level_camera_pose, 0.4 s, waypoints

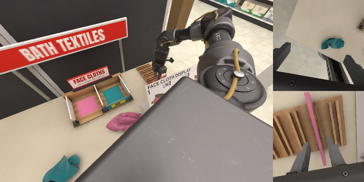R 153 638 580, 0 100 0, 47 -1 -88, 34. L -594 198 -35, 0 100 0, 71 0 71, 110. Base. Head -45 55. Camera 725, 0 82 57, 100 0 0
R538660395500600500547499412034 L351550241500600500571500571110 B500500500 E500500

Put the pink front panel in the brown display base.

R540670396500600500547500412034
